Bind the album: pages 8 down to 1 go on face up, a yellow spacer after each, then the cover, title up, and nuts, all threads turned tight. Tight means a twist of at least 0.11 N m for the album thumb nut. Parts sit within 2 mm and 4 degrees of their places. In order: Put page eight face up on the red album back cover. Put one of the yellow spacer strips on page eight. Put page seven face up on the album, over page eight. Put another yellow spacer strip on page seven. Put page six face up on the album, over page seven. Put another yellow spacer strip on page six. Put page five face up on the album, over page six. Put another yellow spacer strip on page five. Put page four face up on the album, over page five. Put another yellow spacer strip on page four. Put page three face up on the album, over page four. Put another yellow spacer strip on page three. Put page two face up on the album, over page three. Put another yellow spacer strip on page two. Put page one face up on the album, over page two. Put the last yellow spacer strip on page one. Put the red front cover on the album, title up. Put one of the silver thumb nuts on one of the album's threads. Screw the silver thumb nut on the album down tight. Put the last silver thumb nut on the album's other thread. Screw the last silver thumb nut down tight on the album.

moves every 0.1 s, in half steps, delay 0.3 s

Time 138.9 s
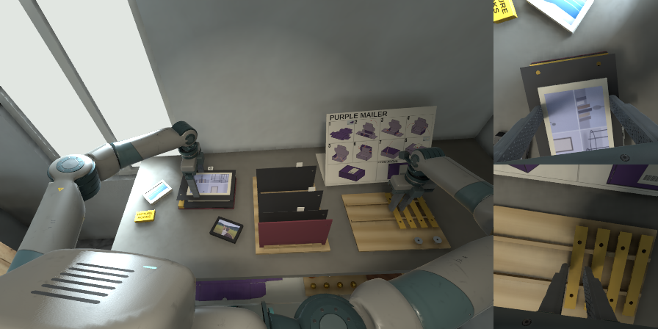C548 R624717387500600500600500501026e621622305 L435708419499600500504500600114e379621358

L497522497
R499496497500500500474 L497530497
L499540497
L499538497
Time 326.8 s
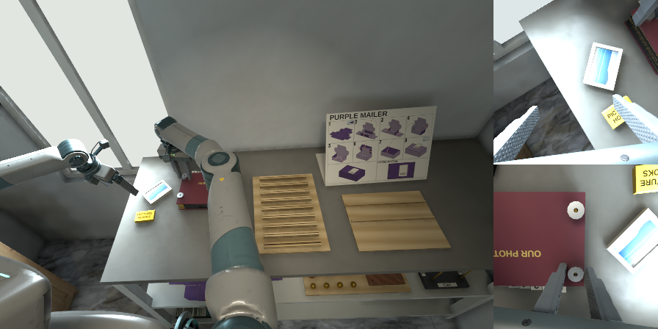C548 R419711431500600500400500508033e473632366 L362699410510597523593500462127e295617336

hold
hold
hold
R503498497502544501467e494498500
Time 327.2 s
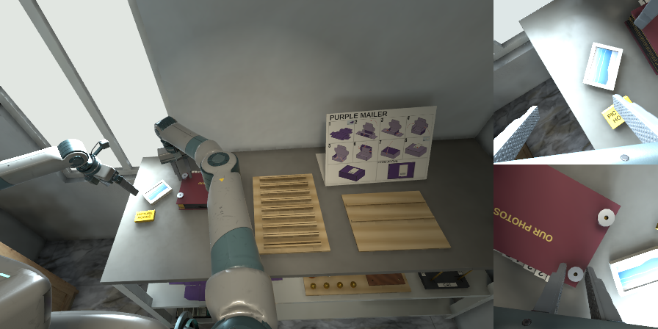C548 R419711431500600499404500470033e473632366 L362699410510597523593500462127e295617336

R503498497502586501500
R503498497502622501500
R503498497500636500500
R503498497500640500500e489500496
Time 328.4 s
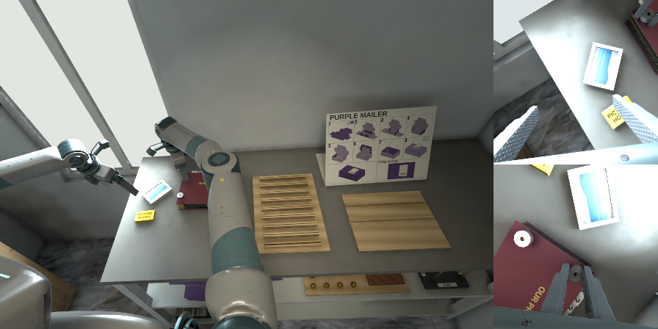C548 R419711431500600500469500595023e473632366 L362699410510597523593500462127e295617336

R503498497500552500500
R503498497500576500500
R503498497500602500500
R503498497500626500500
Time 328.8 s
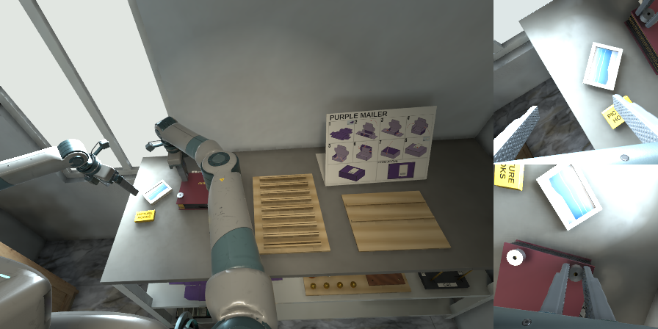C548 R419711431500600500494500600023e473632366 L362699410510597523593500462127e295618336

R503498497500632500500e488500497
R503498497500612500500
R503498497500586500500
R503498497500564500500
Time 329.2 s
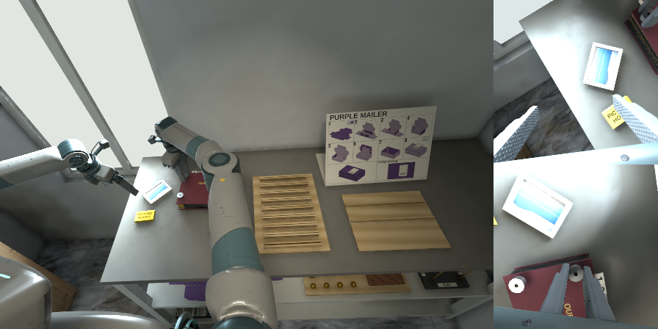C548 R419711431500600500547500588023e473632366 L362699410510597523593500462127e295618336

R503498497500552500500
R503498497500548500500
R503498497500552500500
R503498497500576500500
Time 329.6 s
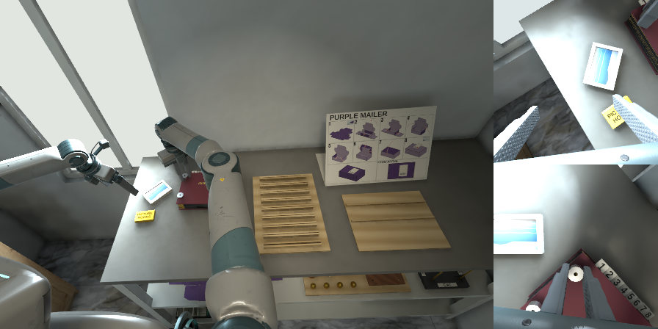C548 R419711431500600500582500557023e473632366 L362699410510597523593500462127e295617336

R503498497500598500500
R503498497500598500500
R503498497500580500500e486498499
R503498497500562500500
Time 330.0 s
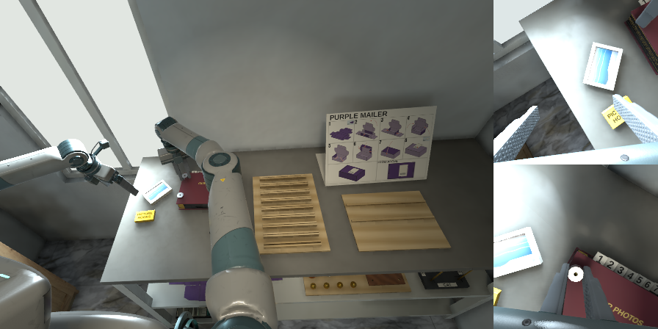C548 R419711431500600500596500527023e473632366 L362699410510597523593500462127e295617336

R503498497500552500500
R503498497500548500500
R503498497500552500500
R503498497500576500500
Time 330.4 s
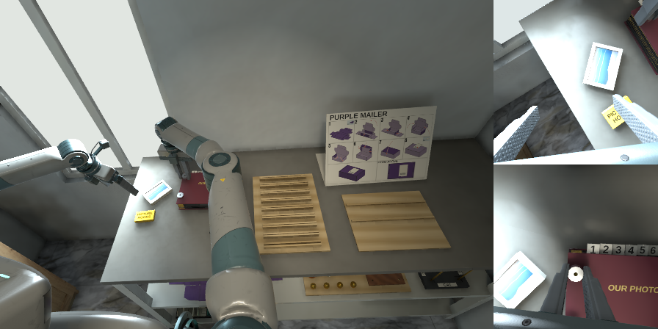C548 R419711431500600500598500480023e473632366 L362699410510597523593500462127e295617336

R503498497500604500500
R503498497500626500500
R502498494500632500500e487500499
R502498494500612500500
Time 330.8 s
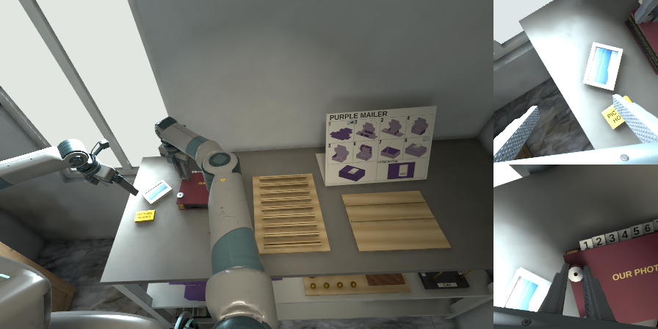C548 R419711432500600500588500452023e473632366 L362699410510597523593500462127e295617336

R502498494500586500500
R502498494500564500500
R504498495500552500500
R504498495500548500500
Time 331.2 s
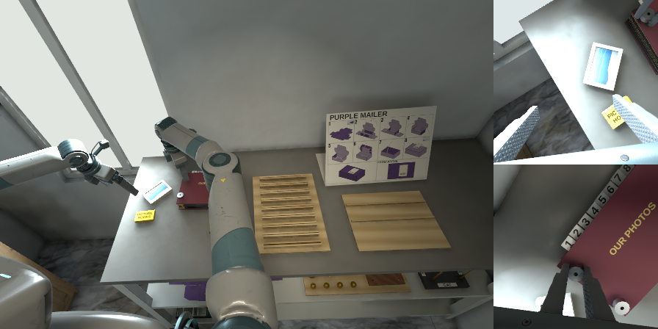C548 R419711432500600500540500408023e473633366 L362699410510597523593500462127e295618336

R504498495500538500510
R502498494500486500500
R502498494500428500500
R502498494500380500500
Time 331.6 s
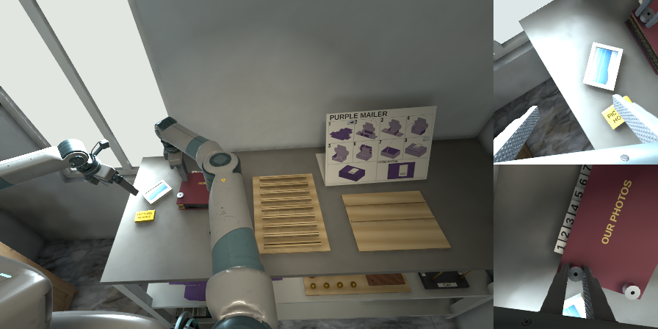C548 R419711432500600500509500400023e474633366 L362699410510597523593500462127e295618336

R502498494500356500500e486498499
R503496497500348500500
R503496497500346500500
R501496496500346500500
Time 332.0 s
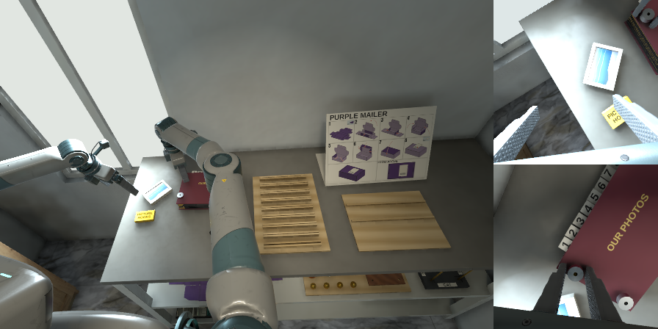C548 R419711431500600500554500416033e474633366 L362699410510597523593500462127e295618336

R501498496500346500500e484500498
R501498496500346500500
R503498497500346500500
R501496496500346500500
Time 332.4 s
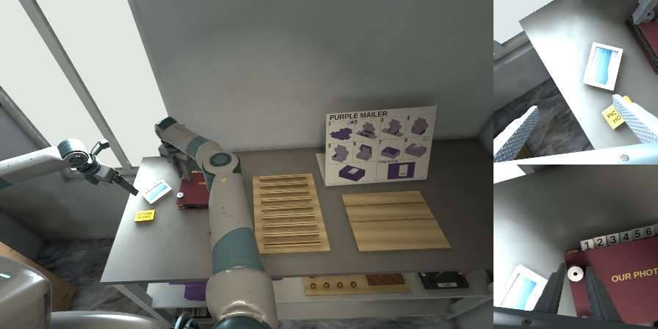C548 R419711431500600500596500473033e474633366 L362699410510597523593500462127e295617336

R503496497500346500500e486498499
R501496496500346500500
R503496497500346500500
R503496497500346500500
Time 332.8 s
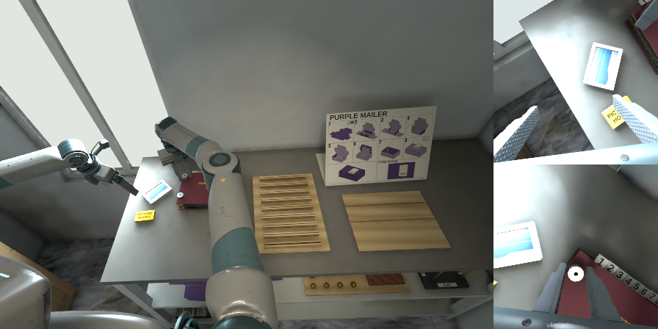C548 R419711431500600500585500553033e473632366 L362699410510597523593500462127e295617336

R503498497500346500500e486498497
R501498496502346501500
R501498496502346501500
R501496496500346500500
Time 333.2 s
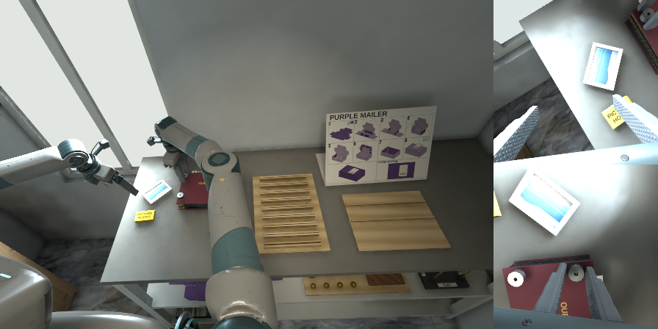C548 R419711431500600499518501598033e473632366 L362699410510597523593500462127e295618336

R503496497500346500500
R503496497500346500500e488502497
R503498497500346500500
R503498497500344500500
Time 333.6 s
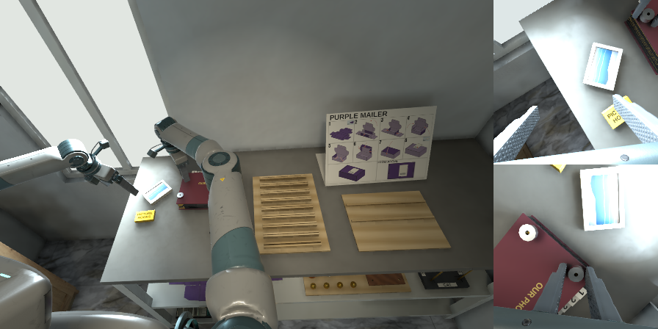C548 R419711431500600500439500579033e473632366 L362699410510597523593500462127e295617336

R501498496500360500500e488498497
R501498496500438500500
R501496496500528500467
R501496496499602502500
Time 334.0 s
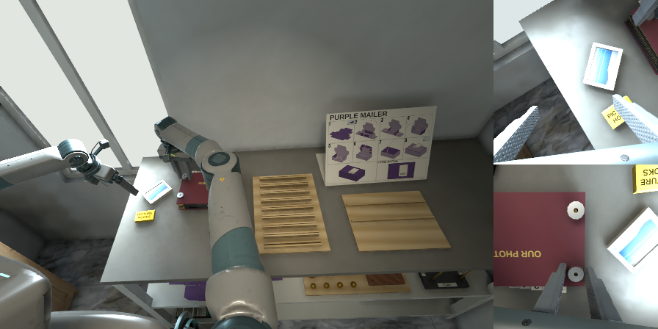C548 R419711431500600500400501508033e473632366 L362699410510597523593500462127e295617336

R503496497500638500500e489502496
R503498497500650500500
R503498497500648500500
R503498497502622501500
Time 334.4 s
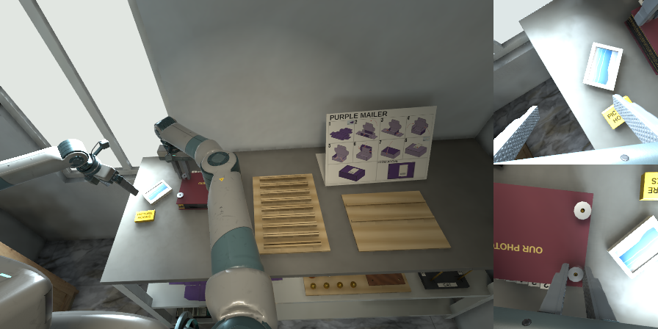C548 R419711431500600500402500517025e473631366 L362699410510597523593500462127e295618336

R503496497502594501500
R504496495500570500500
R504496495500558500500e488498497
R504496495500552500500
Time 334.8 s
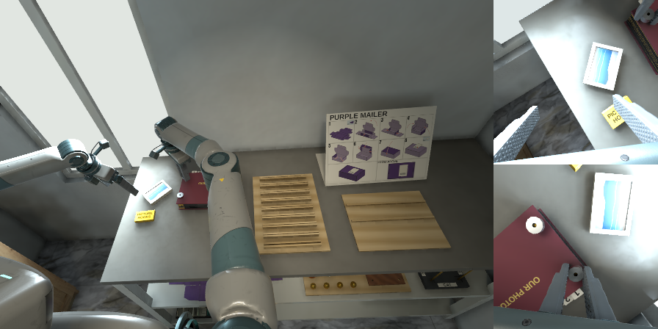C548 R419711431500600500440500580024e473632366 L362699410510597523593500462127e295618336

R504496495500556500500
R504498495500582500500
R504498495500612500500
R504498495500636500500e487500499
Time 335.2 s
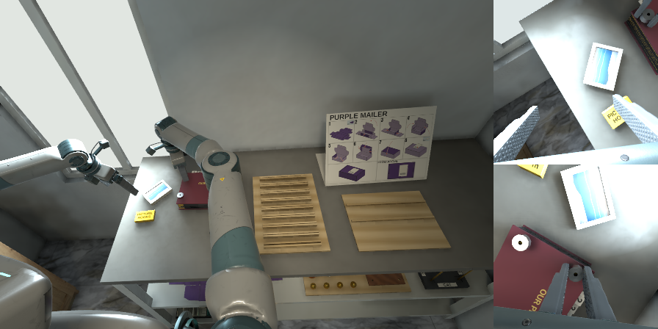C548 R419711432500600500469500595024e473632366 L362699410510597523593500462127e295617336

R504498495500642500500
R504498495500622500500
R504498495500592500500
R504498495500568500500
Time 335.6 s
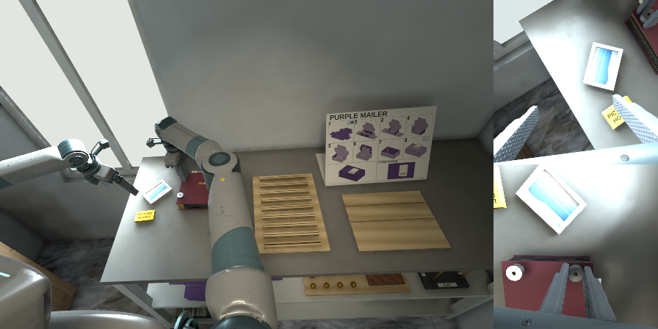C548 R419711432500600500527500596024e473632366 L362699410510597523593500462127e295617336

R504498495500556500500
R504498495500554500500
R504498495500558500500
R504498495500582500500
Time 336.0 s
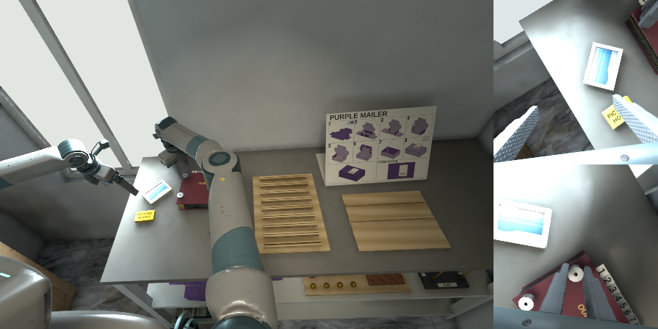C548 R419711432500600500571500571024e474632366 L362699410510597523593500462127e295617336

R504498495500612500500e485502500
R504498495500636500500
R504498495500648500500
R502498494500652500500
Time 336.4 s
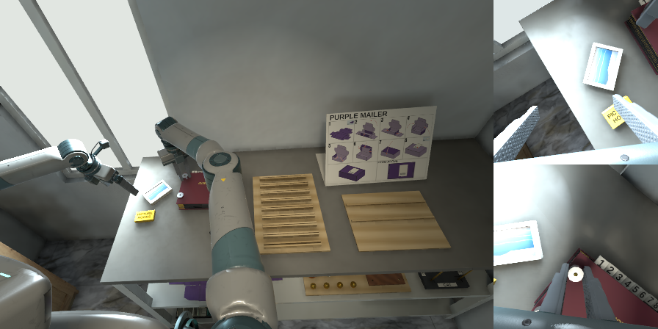C548 R419711432500600500591500541024e474632366 L362699410510597523593500462127e295617336

R502498494500654500500e484504498
R502498494500654500500
R502498494500654500500
R502498494500654500500
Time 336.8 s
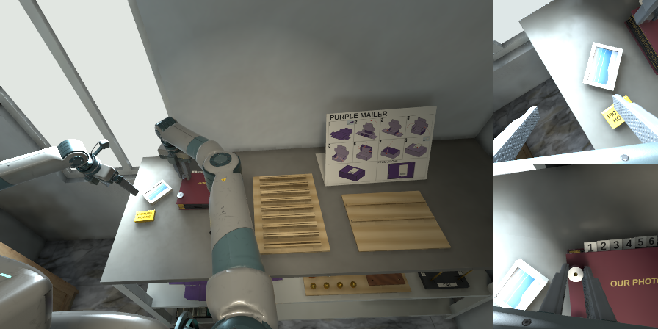C548 R419711432500600500593500465024e474632366 L362699410510597523593500462127e295618336

R502498494500646500500e484504498
R502498494500608500500
hold
R501498496500526500500
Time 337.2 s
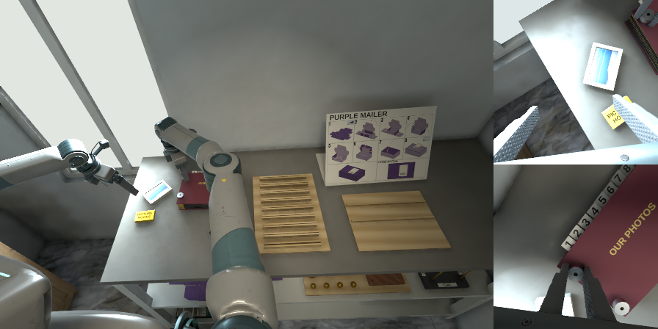C548 R419711432500600500537500407024e474633366 L362699410510597523593500462127e295617336

hold
hold
hold
R501498496500460500510
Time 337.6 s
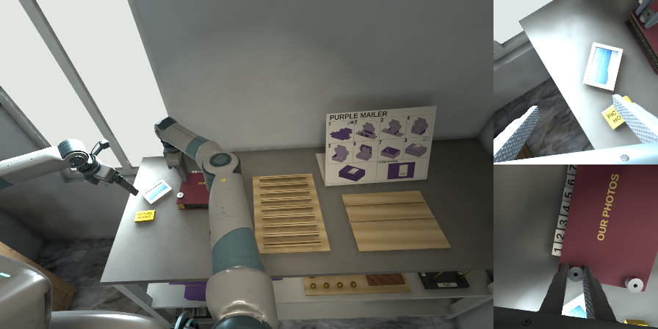C548 R419711432500600500501500400024e473633366 L362699410510597523593500462127e295617336

R501498496500420500509
R503498497500384500500
R504496495500372500500e488496502
R504496495500366500500
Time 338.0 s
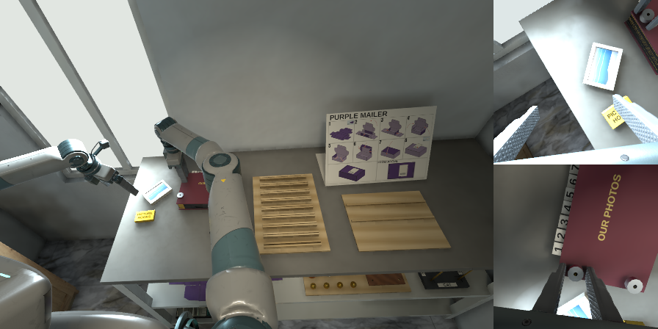C548 R419711431500600500516500401033e473633366 L362699410510597523593500462127e295617336

R503496497500366500500
R503496497500366500500
R503496497500366500500
R501496496500366500500e486498499
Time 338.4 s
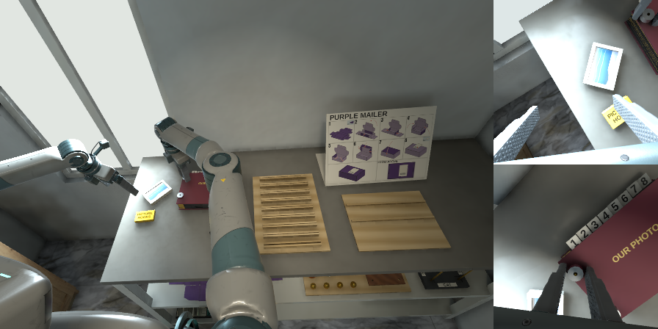C548 R419711431500600500570500428033e473633366 L362699410510597523593500462127e295618336

R501496496500364500500
R503496497500364500500
R503496497500364500500
R503498497500366500500
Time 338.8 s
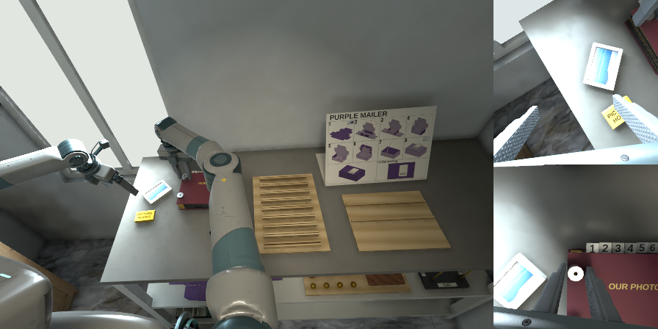C548 R419711431500600500600500493033e474633366 L362699410510597523593500462127e295618336

R503498497500380500500e483496500
R501498496500448500500
R501496496500530500467
R501496496500596500500
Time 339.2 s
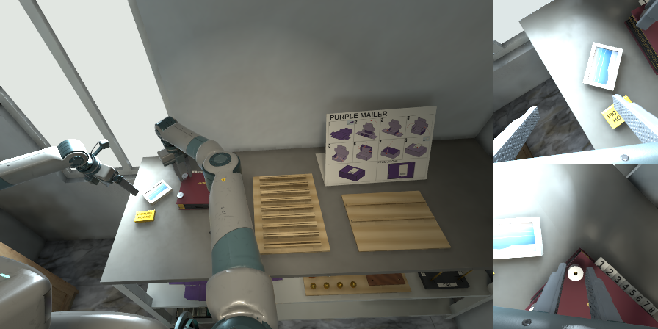C548 R419711431500600500574500567033e474632366 L362699410510597523593500462127e295617336

R501496496500620500500
R503496497500594500500
R503496497500556500500
hold
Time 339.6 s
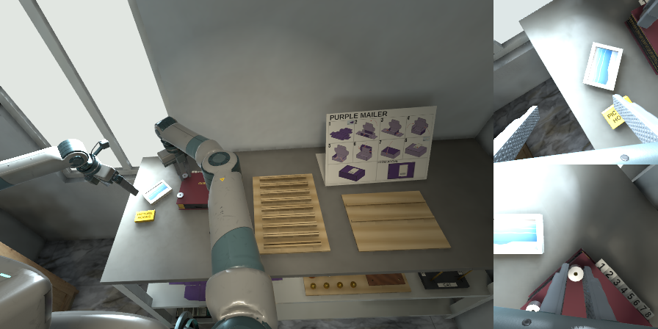C548 R419711431500600500585500552024e473632366 L362699410510597523593500462127e295618336

hold
hold
hold
R501496496500516500500
